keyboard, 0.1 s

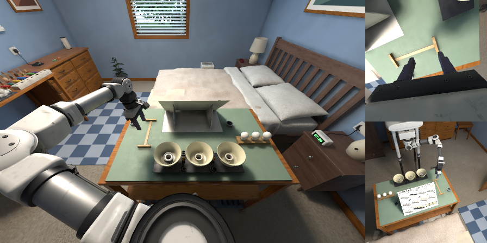R -224 473 460, 12 99 -2, -13 0 -99, 59. Base. Head 0 45. Camera 657, 0 71 71, 100 0 0

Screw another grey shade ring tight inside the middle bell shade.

> a17 f3 w17 q11 l1
